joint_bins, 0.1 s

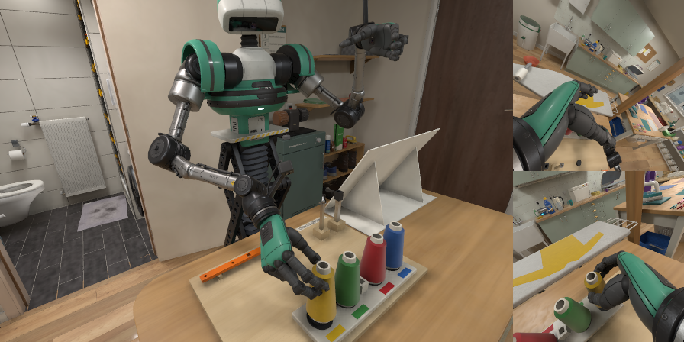R joints 16 34 -25 87 0 -37 107, 616 -274 127, 62 47 -63, 62 -79 3, 35, tips 15 20 124, 24 70 126, 7 71 125, -10 42 56, -22 42 51. L joints 41 26 -17 127 49 -72 91, 468 24 531, 16 -94 -29, -98 -18 4, 96, tips 15 12 123, 21 -106 124, 4 -106 125, -13 -107 122, -28 -104 102. Torso joints 428. Base. Camera 842 -545 464, -78 51 -36, 56 83 -5

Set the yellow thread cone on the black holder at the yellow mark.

128 126 128 125 126 131 128 54 128 128 128 128 128 128 128 128 128 128 128 128 128 128 128 128 128 128 128 128 128 128 255 128 128 128 128 128 128 128 128 128 128 128 128 128 128 128 128 128 128 128
